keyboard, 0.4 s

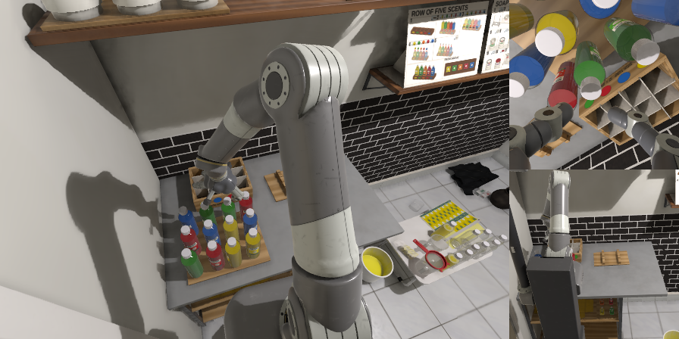R -113 763 532, 3 97 25, -89 -9 45, 41, tips 0 -37 175, 30 122 159, 0 27 177, -30 119 162. Base. Camera 1029, 0 76 65, 100 0 0

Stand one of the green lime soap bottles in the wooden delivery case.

> f14 s1 x1 thumb 0 -2 2 index 0 3 -3 middle 0 16 4 ring 0 3 -3
